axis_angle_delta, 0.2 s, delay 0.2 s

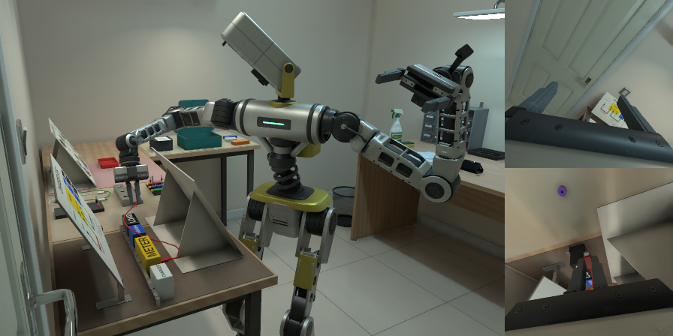R 309 -426 92, 26 36 -90, -81 59 0, 12. L 339 405 514, 91 -41 -10, -34 -85 40, 110. Base. Camera 1191 522 581, -84 -46 -28, -49 87 2

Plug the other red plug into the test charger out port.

right position: 1.7 2.9 1.8; rotation: -0.42 0.23 0.88 17.0; gripper: 0.0
left position: 0.0 0.0 0.0
base: 0.0 0.0 0.0
